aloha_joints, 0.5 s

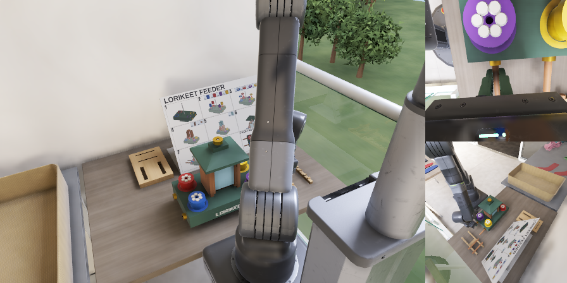R joints 35 38 113 19 38 -141, 303 -188 54, 0 24 -97, 100 1 1, 11. Torso joints 470. Base. Camera -294 258 738, 76 -31 -57, -41 -91 -6
[0.603, 0.661, 1.977, 0.332, 0.667, -2.463, 0.10, 0.470, 0.000, 0.000, 0.000]

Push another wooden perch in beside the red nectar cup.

[0.604, 0.664, 1.976, 0.334, 0.670, -2.467, 0.22, 0.470, 0.000, 0.000, 0.000]
